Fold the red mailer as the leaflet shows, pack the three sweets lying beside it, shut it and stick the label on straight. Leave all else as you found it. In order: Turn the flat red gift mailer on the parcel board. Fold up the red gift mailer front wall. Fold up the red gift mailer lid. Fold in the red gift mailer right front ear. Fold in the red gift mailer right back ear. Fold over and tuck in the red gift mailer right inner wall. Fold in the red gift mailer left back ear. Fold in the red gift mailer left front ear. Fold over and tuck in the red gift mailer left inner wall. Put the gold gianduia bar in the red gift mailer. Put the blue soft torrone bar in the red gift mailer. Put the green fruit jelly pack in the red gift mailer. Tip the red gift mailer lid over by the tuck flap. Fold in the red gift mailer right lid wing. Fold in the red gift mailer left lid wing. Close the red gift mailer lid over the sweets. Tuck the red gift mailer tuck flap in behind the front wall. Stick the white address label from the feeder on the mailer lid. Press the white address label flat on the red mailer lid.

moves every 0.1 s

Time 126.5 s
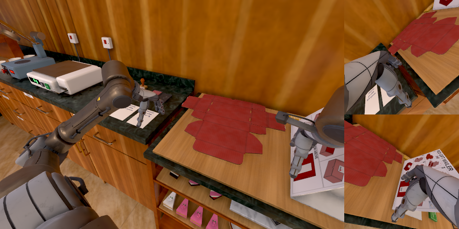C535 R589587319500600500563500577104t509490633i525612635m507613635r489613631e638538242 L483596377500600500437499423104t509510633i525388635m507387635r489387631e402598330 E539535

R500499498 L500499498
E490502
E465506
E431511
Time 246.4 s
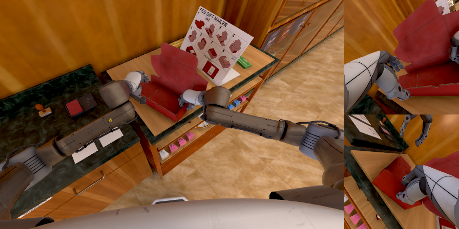C556 R522662368495597524417483553003t517541634i526560636m507560635r489560631e617607294 L470635374508594534481534408069t512492634i525407635m507406635r489406631e396617277 E494556

R500511499t506543476
R500514499t506543476
R500515499t506544475m498489494r500494498
Rt506544475
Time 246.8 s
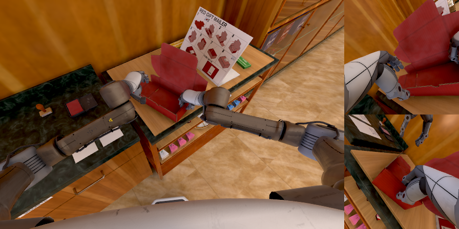C556 R521662369495597525417482552003t517541634i526560636m506560634r489560631e617608295 L470636375507594534481535408069t512492634i525407635m507406635r489406631e396617278 E494556

Rt506544475
Rt506544475
Rt506544475 Le498497503
Rt506544475 Le489486509
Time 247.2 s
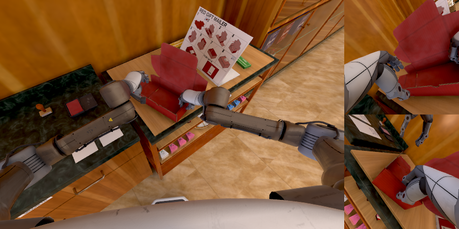C556 R521662369495597525417482553003t517541634i526560636m505560634r489560631e617608295 L470635375507594534481534408069t512492634i525407635m507406635r489406631e396616279 E494556

Rt506544475 Le481473516
Rt506544475 L500500501500500500500e478465520
Rt506544475 Le480462522
Rt506544474 Le483461522
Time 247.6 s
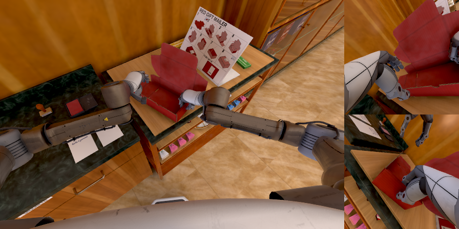C556 R522662369495597525417482553003t517541634i526560636m505560634r489560631e617608295 L470636375507594534481535408069t512492634i525407635m507406635r489406631e388603286 E494556

Rt506544474 Le487466518
Rt506544475 L499499500
Rt506544475
Rt506544475
Rt506544475
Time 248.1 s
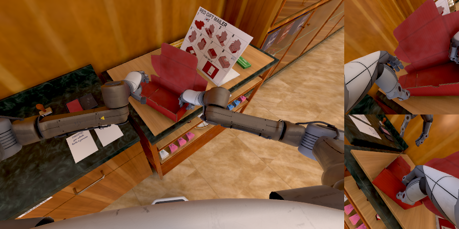C556 R522662369495597525417482553003t517541634i526560636m505560634r489560631e617608295 L470635375507594534481535408069t512492634i525407635m507406635r489406631e384595291 E494556

Rt506544475
Rt506544475 L497504511500501500500e501496504
Rt506544475 L492510532502503500500e504496507
Rt506544475 L488515548503505499500e509498510
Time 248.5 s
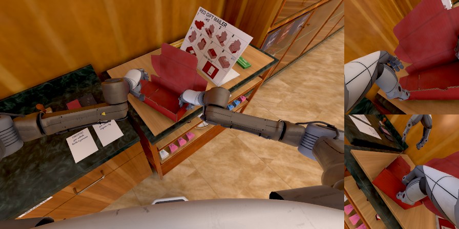C556 R521662369495597525417482553003t517541634i526560636m505560634r489560631e617608295 L468638384508593535479536409069t512492634i525407635m507406635r489406631e385594293 E494556

Rt506544475 L486516553503505499500e513501512
Rt506544475 L486517553504504499500e517504513
Rt506544475 L486521550504504499500
Rt506544475 L487528546503503499500
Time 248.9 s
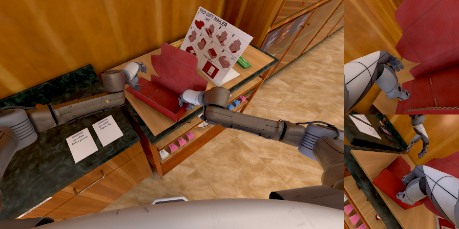C556 R522662369495597525417482553003t517541634i526560636m505560634r489560631e617608294 L462646406512592538473540412069t512492634i525407635m507406635r489406631e392594298 E494556

Rt506544475 L488535540
Rt506544475 L493537535
Rt506544475 L503533532
Rt506544475 L513524525
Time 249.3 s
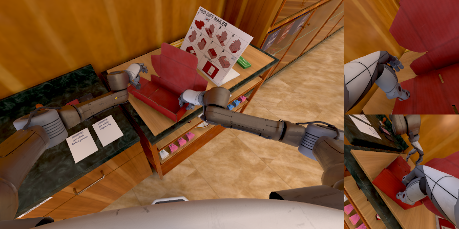C556 R522662369495597525417482553003t517541634i526560636m505560634r489560631e617608294 L461659419513591539473541413069t512492634i525407635m507406635r489406631e409602303 E494556

Rt506544475 L521515512
Rt506544475 L523509498
Rt506544475 L521504486
Rt506544475 L513500478501499500500
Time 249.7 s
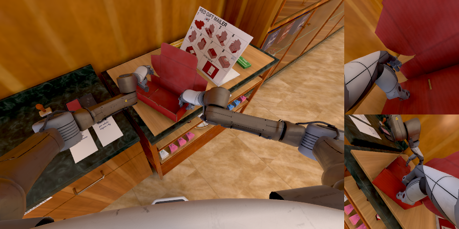C556 R521662368495597525417482553003t517541634i526560636m505560634r489560631e616608294 L470663418512591539473541413069t512492634i525407635m507406635r489406631e417606303 E494556

Rt506544475 L503499474500496500500e482508485
Rt506544475 L497498473496492500500e479500490
Rt506544475 L498496473490488501500e481490499
Rt506544475 L503494472485488502500i499501500e488486507
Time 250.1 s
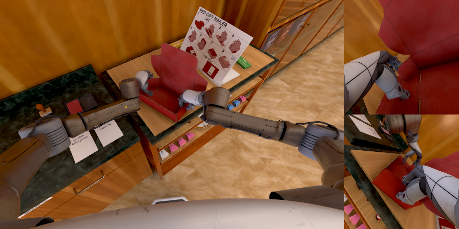C556 R522662369495597525417482553003t517541634i526560636m505560634r489560631e617608294 L470662406506594533485533407070t512492634i525405635m507406635r489406631e410607299 E494556

Rt506544475 L509494473484489503500e496486510
Rt506544475 L515496475488493502500e503492508
Rt506544475 L520498478e505500503
Rt506544475 L524501483500502501500i500502500
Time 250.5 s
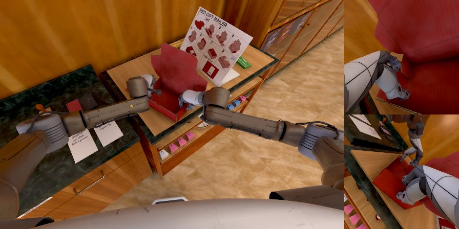C556 R521662369495597525417482553003t517541634i526560636m505560634r489560631e617608294 L477661395502598520493521402070t512492634i524405635m507406635r489406631e409604301 E494556

Rt506544475 L526504491506507500500i501503500
Rt506544475 L527505499509510499500
Rt506544475 L524505506509509498500
Rt506544475 L515504507
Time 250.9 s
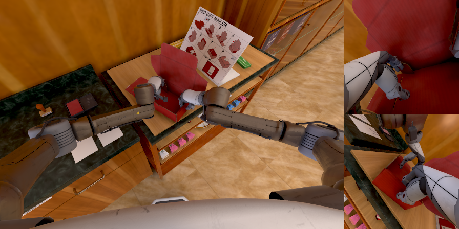C556 R521662369495597525417482553003t517541634i526560636m505560634r489560631e617608294 L488662396506595531482532407068t512492634i525408635m507406635r489406631e414609299 E494556

Rt506544475 L501501503499499500500
Rt506544475 L487493500493493501500i500499501
Rt506544475 L475483500488489501500e488479513
Rt506544475 L468475503485486501500i500499500
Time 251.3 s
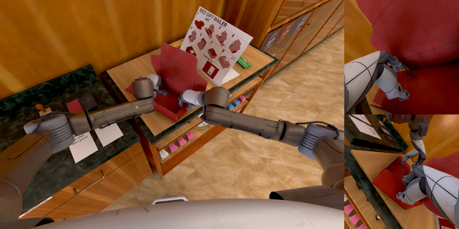C556 R521662369495597525417482553003t517541634i526560636m505560634r489560631e616608294 L481658396502598520493520402069t512492634i525407636m507406635r489406631e412606301 E494556

Rt506544475 L462469510484485501500i500499500
Rt506544475 L457471513486485500500
Rt506544475 L452477511489486500500i500499500e484476509
Rt506544475 L448487505493490500500e477482500
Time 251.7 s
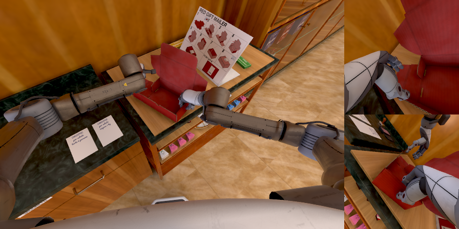C556 R521662369495597525417482552003t517541634i526560636m505560634r489560631e616608294 L462647399501600503513502401069t512492634i525406636m507406635r489406631e406595307 E494556

Rt506544475 L448499499497495500500
Rt506544475 L458514496498498500500
Rt506544475 L475528497
Rt506544475 L491536501
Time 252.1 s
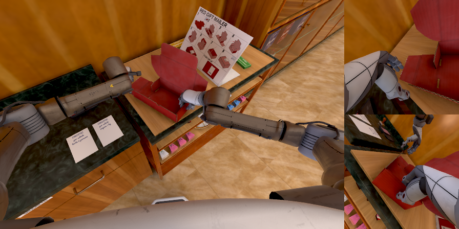C556 R522662369495597525417482553003t517541634i526560636m505560634r489560631e617608294 L448655398501600500516500401069t512492634i525406636m507406635r489406631e399595302 E494556

Rt506544475 L501535505
Rt506544475 L508525511
Rt506544475 L515511518e525501514
Rt506544475 L523501521e529496518
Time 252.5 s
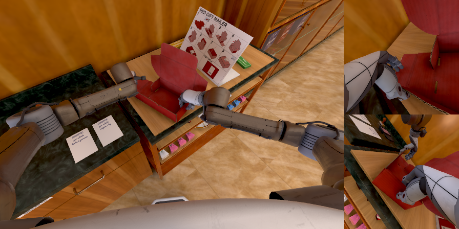C556 R522662369495597525417482553003t517541634i526560636m505560634r489560631e617608294 L452663404501600500516500401069t512492634i525406636m507406635r489406631e406598304 E494556

Rt506544475 L528497519e531496517
Rt506544475 L533497511e530498514
Rt506544475 L535497503e525501509
Rt506544475 L533498493e518504504
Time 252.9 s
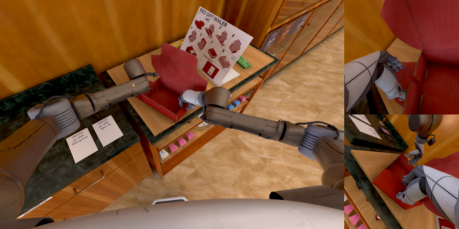C556 R521662369495597525417482553003t517541634i526560636m505560634r489560631e617608294 L466662407501600500516500401069t512492634i525406636m507406635r489406631e418597310 E494556

Rt506544475 L529499484e510507499
Rt506544475 L523501477e503509494
Rt506544475 L516502473e496510491
Rt506544475 L508503473e492510490
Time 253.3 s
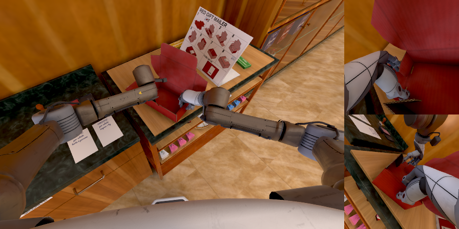C556 R521662369495597525417482553003t517541634i526560636m505560634r489560632e616608294 L474663398500600500516500401069t512491634i525406636m507406635r489406631e419601307 E494556

Rt506544475 L502503477t500501500e490508491
Rt506544475 L498502489
Rt506544475 L497500508500500500500
Rt506544475 L493499524t500502500
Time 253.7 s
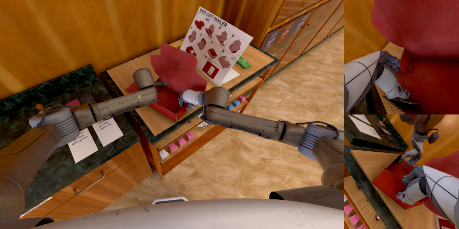C556 R521662369495597525417482552003t517541634i526560636m505560634r489561632e617608294 L475663396500600501516500401069t512491634i525406636m507406635r489406631e417603305 E494556

Rt506544475 L486498533
Rt506544475 L475498532
Rt506544475 L466499525
Rt506544475 L467500516
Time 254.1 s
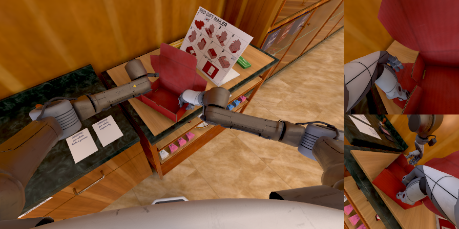C556 R521662368494597525417482552003t517541634i526560636m505560634r489561632e616608294 L463663407500600500516500401070t512492634i525406636m507406635r489406631e418599309 E494556

Rt506544475 L481500507t500499500
Rt506544475 Le498496502
Rt506544475
Rt506544475
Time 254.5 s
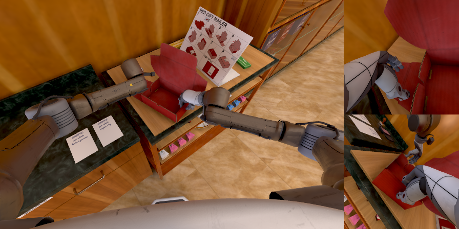C556 R521662369494597525417482552003t517541634i526560636m505560634r489561632e616608294 L461663408500600501516500401069t512492634i525406636m507406635r489406631e416597309 E494556

Rt506544475
Rt506544475
Rt506544475
Rt506544475 L500501501
Rt506544475
Rt506544475 L500501501
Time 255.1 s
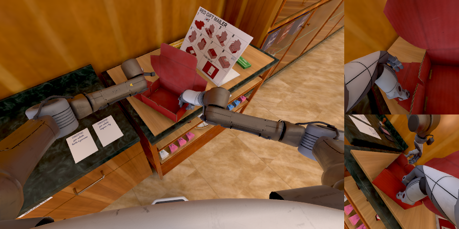C556 R521662369494597525417482552003t517541634i526560636m505560634r489561632e617608294 L461663408500600501516500401069t512492634i525406636m507406635r489406631e417597309 E494556

Rt506544475
Rt506544475
Rt506544475 L498499500
Rt506544475 L488494499506496494500
Rt506544475 L476489498512492488500
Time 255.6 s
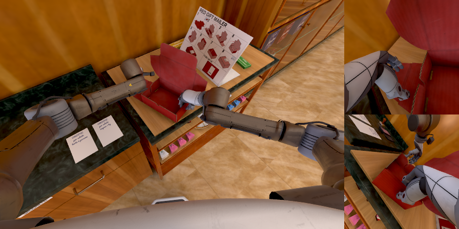C556 R521662368494597525417482552003t517541634i526560636m505560634r489561632e616608294 L459662409503600504519503402069t512492634i525406636m507406635r489406631e414598308 E494556

Rt506544475 L468487496516491485500
Rt506544475 L468486496517491484500
Rt506544475 L469489495516491484500
R502514499499500500500t506544475 L470492494516491484500
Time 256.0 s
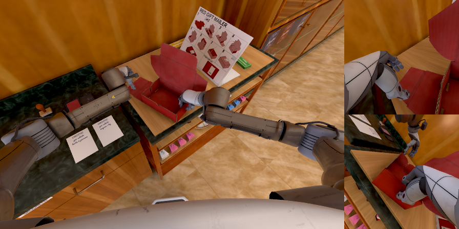C556 R522662369495597525417482552003t517541634i526560636m505560634r489561632e617608294 L448655408523593529534520408069t512492634i525406636m507406635r489406631e401607293 E494556

R502513498500500501500t506544475 L470496491517490484500e489530459
R503512498501501502500t506544475 L470500488517490485500
R503511497502501504500t506543475r500493497 L471501486517491485500
R504509497502500504500t506543475 L472502486517491484500
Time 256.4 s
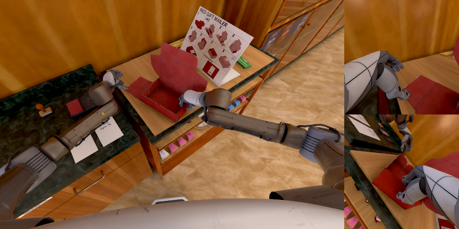C556 R522662368491596527418478552003t517541634i526560636m505561635r489561632e618609291 L436653404537576553552531420069t512492634i525406636m507406635r489406631e399620275 E494556

R504508497502500504500t506543475 L475507489514492487500
R504507497502501504500t506543475 L480513492511493490500
R504506497502501504500t506543475 L488521497507496494500
R503505497502500503500t506543475 L495528501
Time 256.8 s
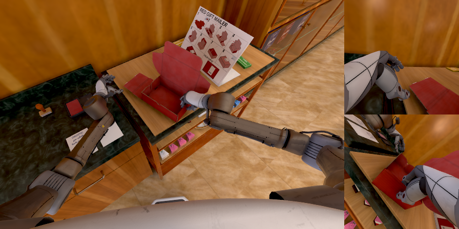C556 R523662367485594530419471551003t517541634i526560636m505561635r489561632e619611287 L427657402542561568563534430069t512492634i525406636m507406635r489406631e414632264 E494556

Rt506543475 L502524506
R501504499501500501500t506543475 L505516510
Rt506543475 L509508513
Rt506543475 L512502515
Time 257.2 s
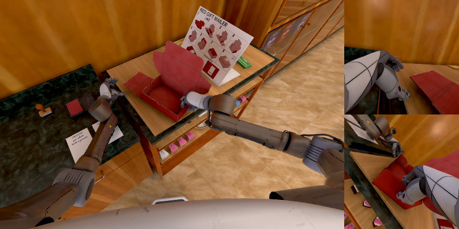C556 R523662367484593532419469550003t517541634i526560636m505561635r489561632e620612285 L429665406542560568563534431069t512492634i525406636m507406635r489406631e428634269 E494556

Rt506543475 L512500516
Rt506543475 L511499516
R500504500498501498500t506543475 L508499510
R499504500497501497500t506543475
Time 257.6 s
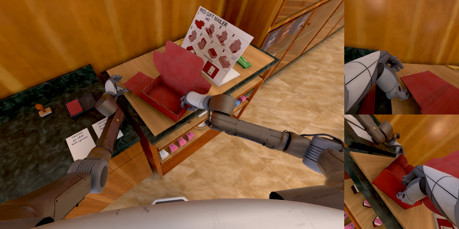C556 R523662367484594531419470551003t517541634i526560636m505561635r489561632e619612285 L434665413542560568563534431069t512492634i525406636m507406635r489406631e437632276 E494556

R498504501497500495500t506543475
R497504501496500494500t506543475
R497504502496500494500t506543475
R497506501496500494500t506543475
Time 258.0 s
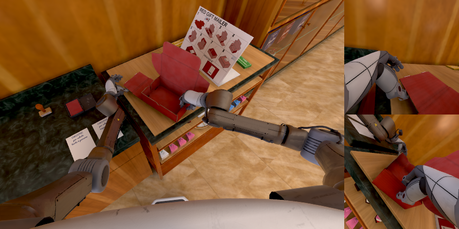C556 R522662368490596527418477552003t517541634i526560636m505561635r489561632e618609291 L434665413542560568564535431069t512492634i525406636m507406635r489406631e438632276 E494556

R498509501496500495500t506543475
R498512501496501496500t506543475r500494498
R499513500t506543475r500494497
R500513500499500498500t506543475 Lt500501500
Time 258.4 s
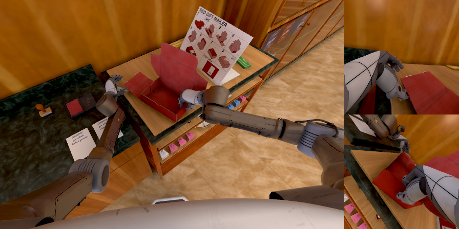C556 R521662369496597523417484553003t517541634i526560636m505560634r488560631e616607296 L434665413542560568564535431069t512492634i525406636m507406635r489406631e438632277 E494556

Rt506544475
Rt506544475
Rt506544475 L499498501
Rt506544475 L500490502498499498500
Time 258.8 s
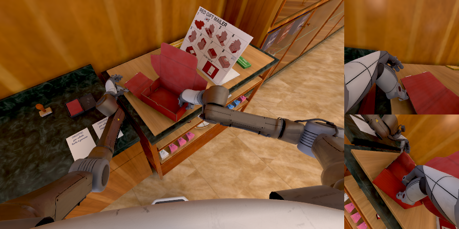C556 R521662369497597523416485553003t517541634i526560636m505560634r488560631e616607296 L434665413542560568564535431070t511493634i525406636m507406635r489406631e438632277 E494556

Rt506544475 L503484500495498496500t500499499
Rt506544475 L504484498493499495500t500498500
Rt506544475r500495498 L508484496492499494500
Rt506544475 L514480494490496493500
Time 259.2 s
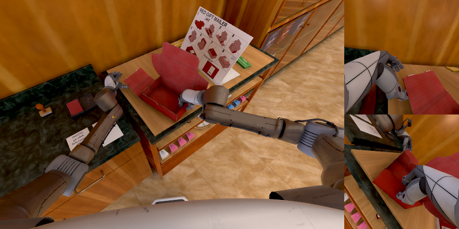C556 R522662369497597523416485553003t517541634i526560636m505560634r488560631e616607296 L436658413544562565567525430070t512492634i525406636m507406635r489406631e418628277 E494556

Rt506544475 L520479492487495494500
Rt506544475 L525480491486495495500e489488512
Rt506544475 L529483492487495497500e501491515
Rt506543475 L532486493487494500500e513494518
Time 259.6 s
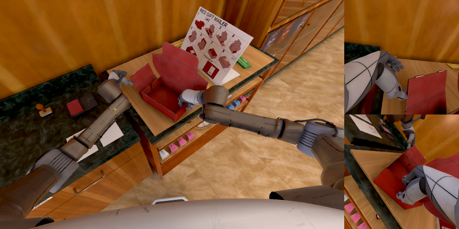C556 R521662369497597523416485553003t517541634i526560636m505560634r488560631e616607296 L445651408544570556574506433069t512491634i525406636m507406635r489406631e413624280 E494556

Rt506543475 L534487495487493503500e523494521
Rt506543475 L535489497488493505500t500501500e529493523
Rt506543476 L533490497490494506500
Rt506543476 L529491496492495506500
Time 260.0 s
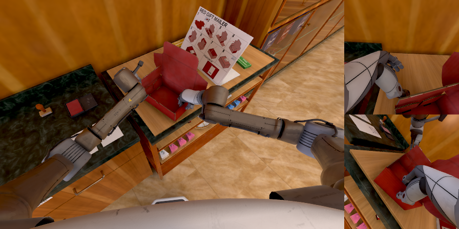C556 R521662369497597523417484553003t517542634i526561636m505560634r488559630e616607296 L459647405535581547580500440068t512491634i525406636m507406635r489406631e423622288 E494556

Rt506543476 L525493496494497505500e520493516
Rt506543476 L523496496496499504500t500502499e513492514
Rt506543476 L522499496498500503500t499507499e512495509
Rt506543476 L523502495500500502500t498511500e512498505
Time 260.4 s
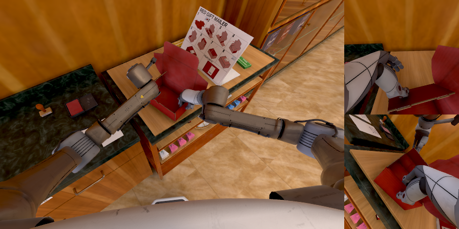C556 R521662369497597523417484553003t517542634i526561636m505560634r488559630e616607296 L467645403529586542582501442062t513484633i525406636m507406635r489406631e429620293 E494556

Rt506543476 L523505495501500502500t498512500e510499503
Rt506543476 L520510496502500500500t498512500e509502500
Rt506543476 L515515499503500498500t498510500
Rt506543476 L511518501503500496500
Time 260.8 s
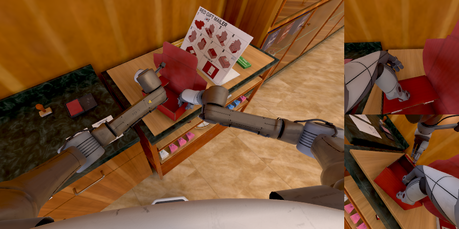C556 R521662369496597523417484553003t517542634i526561636m505560634r488560631e616607296 L475648401528585544582503442071t511494634i525406636m507406635r489406631e432621292 E494556

Rt506543476 L508520503504501494500
Rt506543476 L503521504506500494500t500501500
Rt506542476 L500518504505500495500t500498500
Rt506542476 L500509502503500497500t501496500
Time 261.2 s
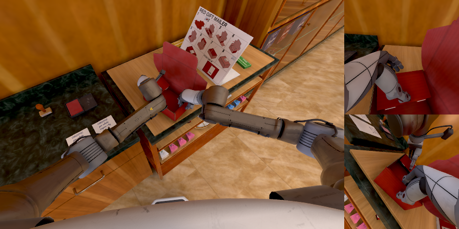C556 R521662369497597523417484553003t517542634i526561636m505560634r488560631e616607296 L479657403535580549581500442076t511498634i525406636m507406635r489406631e434624289 E494556

Rt506542476 Lt501495500
Rt506543476 Lt501494500
Rt506542476 Lt501494500
Rt506542476 L501500504500502501500t501496500i500502499m500503500r500503500
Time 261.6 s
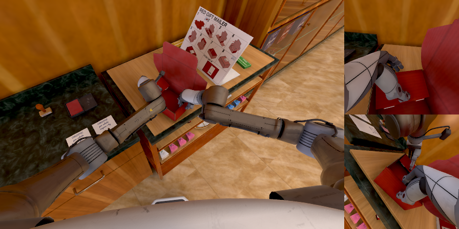C556 R521662369496597523417484553003t517542634i526561636m505560634r488560631e616607296 L479658403536579550581500442073t511495633i525406636m507406635r489406631e434624289 E494556

Rt506542476 L505500509498505502500t501493500i500503499m500505500r500505500
Rt506542476 L507500511496506503500i500504500m500505500r500505500
Rt506543476 L506499506496504504500t501493500i500506500m500505500r500505500
Rt506543476 L504500501496501504500t501494500m500505500r500505500
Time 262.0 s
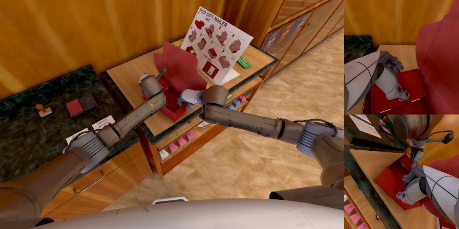C556 R521662369496597523417484553003t517542634i526561636m505560634r488560631e616607296 L481658406536582544577500437063t512491633i525411635m506412635r489412631e435621293 E494556

Rt506542476 L503500499496500503500t501494501i500505500m500505500r500505500
Rt506542476 L502502500496500503500t501494500i500505500m500505500r500505500
Rt506542476 L501506501496500504500t501495500i500505500m500505500r500505500e504493508
Rt506542476 L500509502496500504500t501495500i500504500m500505500r500505500
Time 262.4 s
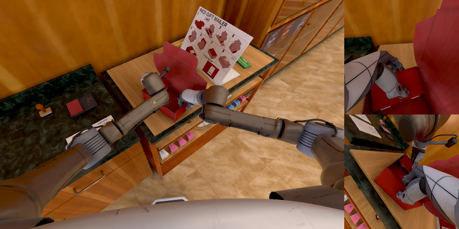C556 R521662369497597523417484553003t517542634i526561636m505560634r488560631e616607296 L482659405532586539577500436051t513485634i525418635m506419635r489418631e438619295 E494556

Rt506542476 L499509503496500504500t500500501i500504500m500505500r500505500
Rt506542476 L499508503496500503500t500501500i500504500m500505500r500505500
Rt506542476 L499507502496500503500t500501500i500504500m500505500r500505500
Rt506542476 L499506502496500504500i500504500m500505500r500505500
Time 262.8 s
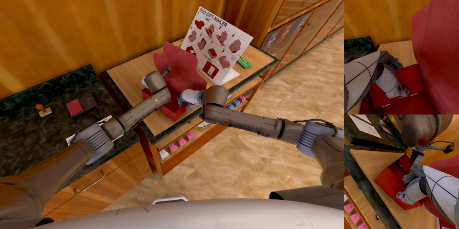C556 R521662369497597523417484553003t517542634i526561636m505560634r488560631e616607296 L482662406529590534577499436046t513485634i525422635m506424635r489424631e440616298 E494556

Rt506542476 L499506503496500504500i500504500m500500501r500505500
Rt506542476 L498505503497500503500i500504500m500499500r500499500
Rt506542476 L498505502i500504500
Rt506542476 L498505502i500504500
